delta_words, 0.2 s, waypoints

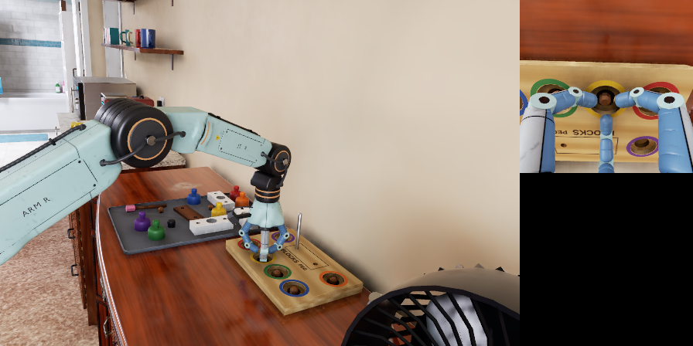R 38 487 875, 0 100 -1, 1 1 100, 28, tips 0 -22 133, 19 11 132, -19 11 133. Base. Camera 1480, 2 30 95, 100 -6 0

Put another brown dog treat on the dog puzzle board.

R up 37 tipaway 0 open 4t500498500i502502500m499501500 B500501500
